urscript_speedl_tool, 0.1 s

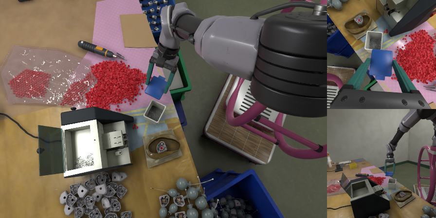R 8 660 292, -21 88 -43, -90 0 44, 65. Camera 1505, 5 96 29, 100 -5 0

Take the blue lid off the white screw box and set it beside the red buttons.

speedl(in_tool([-0.101, 0.035, 0.068, 0.00, 0.00, 0.00]), a=5)
rq_move(79)
